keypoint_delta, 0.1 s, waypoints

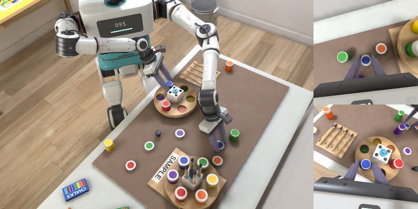R 1 953 863, 48 87 -15, -30 0 -95, 50. L 207 1002 552, 25 94 -23, -68 0 -73, 42. Base. Camera 1790, -5 79 61, 100 6 0

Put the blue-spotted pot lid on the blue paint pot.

R501488502499500498497500498 L500489500507500507493500493
